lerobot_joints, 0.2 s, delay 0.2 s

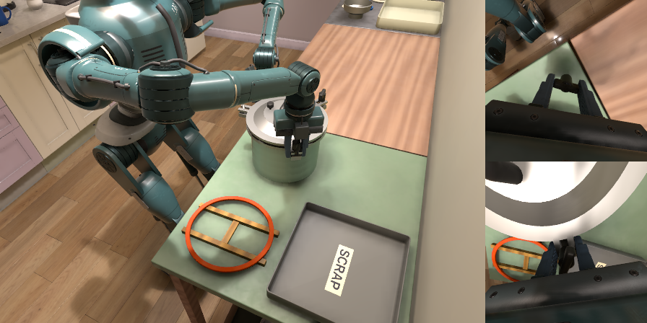R joints 101 14 -111 81 -76 75 122, 502 -40 921, 0 -1 -100, 86 50 0, 29. L joints 85 61 -116 131 67 -70 32, 304 227 809, 0 1 -100, 68 73 1, 39. Torso joints 377. Base. Camera 671 -633 1486, -34 63 -70, 90 44 -5
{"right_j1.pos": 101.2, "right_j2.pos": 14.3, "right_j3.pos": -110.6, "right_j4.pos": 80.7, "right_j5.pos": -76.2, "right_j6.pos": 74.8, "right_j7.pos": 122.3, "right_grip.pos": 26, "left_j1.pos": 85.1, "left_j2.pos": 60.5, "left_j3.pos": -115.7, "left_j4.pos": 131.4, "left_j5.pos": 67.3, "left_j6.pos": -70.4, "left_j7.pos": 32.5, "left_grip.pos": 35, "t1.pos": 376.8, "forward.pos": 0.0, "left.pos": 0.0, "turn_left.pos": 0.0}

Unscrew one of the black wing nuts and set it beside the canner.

{"right_j1.pos": 101.2, "right_j2.pos": 14.2, "right_j3.pos": -110.7, "right_j4.pos": 80.6, "right_j5.pos": -76.2, "right_j6.pos": 74.8, "right_j7.pos": 122.2, "right_grip.pos": 0, "left_j1.pos": 80.9, "left_j2.pos": 59.0, "left_j3.pos": -116.9, "left_j4.pos": 128.4, "left_j5.pos": 63.0, "left_j6.pos": -67.4, "left_j7.pos": 33.3, "left_grip.pos": 26, "t1.pos": 377.1, "forward.pos": 0.1, "left.pos": -0.1, "turn_left.pos": 0.0}
